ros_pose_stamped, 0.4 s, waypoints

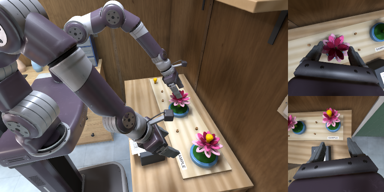R 436 -270 238, 62 8 -78, 13 -99 0, 69. L 621 80 160, 46 -24 -85, -47 -88 0, 80. Base. Camera 314 -562 699, 13 76 -63, 98 -21 -5
right_pose: {position: {x: 0.4361, y: -0.2696, z: 0.2381}, orientation: {x: -0.941, y: -0.059, z: -0.333, w: 0.022}}
right_gripper: {position: 0.0693}
left_pose: {position: {x: 0.6206, y: 0.0800, z: 0.1598}, orientation: {x: 0.934, y: -0.233, z: 0.262, w: 0.063}}
left_gripper: {position: 0.0801}
base: {forward: 0.0000, left: 0.0000, turn_left: 0.000}

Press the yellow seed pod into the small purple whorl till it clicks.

right_pose: {position: {x: 0.4354, y: -0.2693, z: 0.2384}, orientation: {x: -0.941, y: -0.059, z: -0.333, w: 0.022}}
left_pose: {position: {x: 0.5827, y: 0.1611, z: 0.1663}, orientation: {x: 0.946, y: -0.185, z: 0.263, w: 0.052}}
left_gripper: {position: 0.0451}
base: {forward: -0.0001, left: 0.0000, turn_left: 0.000}
